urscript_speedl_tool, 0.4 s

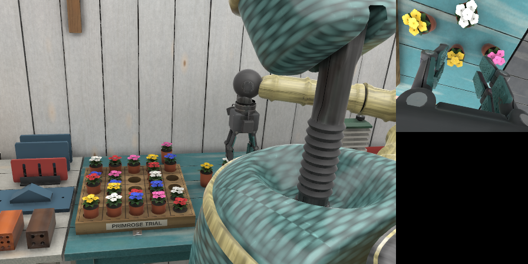R 158 501 1090, -1 100 0, 98 1 19, 56. Base. Camera 1475, 2 37 93, 100 -5 0

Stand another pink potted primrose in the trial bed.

speedl(in_tool([0.035, 0.157, 0.030, 0.00, 0.00, 0.00]), a=5)
rq_move(127)
set_base([0.000, 0.000, 0.000])
